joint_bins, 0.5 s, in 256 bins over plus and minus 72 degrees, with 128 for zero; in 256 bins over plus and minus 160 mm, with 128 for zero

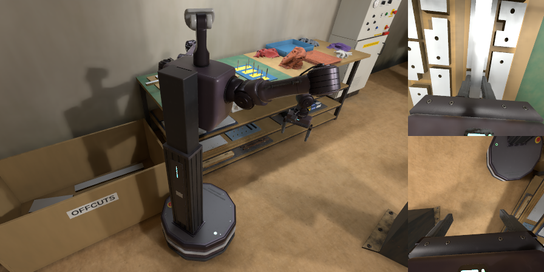R joints 14 119 -30 130 -62 13 123, 299 -412 903, 0 0 -100, 0 100 0, 110. L joints 74 22 2 18 47 -95 90, 634 516 917, 0 0 -100, -37 -93 0, 23. Torso joints 676. Base. Camera -762 -583 1635, 65 46 -61, 57 -82 0

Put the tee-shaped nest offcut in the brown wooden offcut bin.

132 131 124 131 130 128 128 255 126 129 126 133 135 124 121 1 128 83 150 128
